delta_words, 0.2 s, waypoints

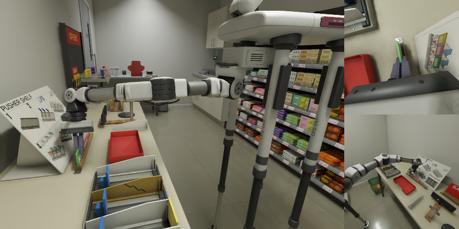R -360 374 668, 11 92 -37, -96 1 -26, 3. Base. Camera 404, 1 30 95, 100 -3 0

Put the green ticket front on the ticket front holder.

R down 1 tipaway 0 close 3 B500500500
